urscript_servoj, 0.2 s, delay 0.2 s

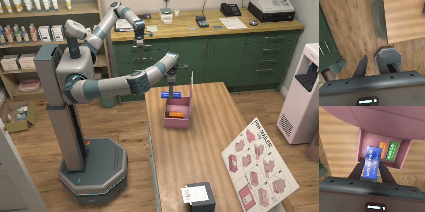R joints 113 25 -107 91 -69 83 -113, 636 -110 149, 0 0 -100, -11 -99 0, 54. L joints 133 56 -114 127 115 -87 67, 444 289 189, 0 0 -100, 3 -100 0, 34. Torso joints 632. Base. Camera 497 -1495 1192, 3 77 -63, 100 -5 -1
servoj([1.9731, 0.4393, -1.8670, 1.5813, -1.2071, 1.4509, -1.9665]) # right
rq_move(147) # right
servoj([2.3185, 0.9838, -1.9964, 2.2226, 2.0101, -1.5098, 1.1670]) # left
rq_move(186) # left
set_torso([0.632])
set_base([0.000, 0.000, 0.0000])

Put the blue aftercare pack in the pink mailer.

servoj([1.9737, 0.4434, -1.8667, 1.5842, -1.2071, 1.4504, -1.9674]) # right
rq_move(151) # right
servoj([2.3196, 0.9795, -1.9954, 2.2245, 2.0113, -1.5089, 1.1718]) # left
set_base([0.007, 0.051, -0.0483])
